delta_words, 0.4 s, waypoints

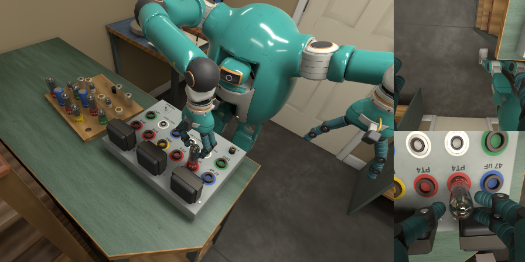R 46 496 402, 2 100 -2, 79 -3 -61, 32, tips 0 -25 145, 12 25 147, -12 24 147. L 376 377 319, 0 100 0, -79 0 61, 126, tips 0 75 145, 12 -74 147, -12 -74 147. Base. Camera 650, 8 73 68, 99 -11 0

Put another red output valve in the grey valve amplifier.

R left 32 up 40 away 21 tipaway 0 open 16t500492501i500506500m500508500 L right 0 B500500500
